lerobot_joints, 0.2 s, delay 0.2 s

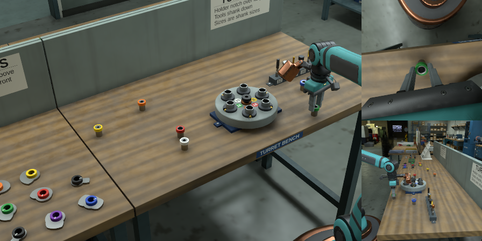R joints 15 -18 122 0 75 -25, 455 -106 42, 1 0 -100, -18 98 0, 31. Base. Camera -675 1038 1102, 72 -37 -59, -47 -88 -3
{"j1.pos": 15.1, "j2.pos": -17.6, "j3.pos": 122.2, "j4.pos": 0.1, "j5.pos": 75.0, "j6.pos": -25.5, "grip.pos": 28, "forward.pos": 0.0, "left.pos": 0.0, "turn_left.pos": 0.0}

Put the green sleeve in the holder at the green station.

{"j1.pos": 10.4, "j2.pos": -17.6, "j3.pos": 116.0, "j4.pos": 0.1, "j5.pos": 81.3, "j6.pos": -20.6, "grip.pos": 19, "forward.pos": -0.1, "left.pos": -0.2, "turn_left.pos": 0.0}
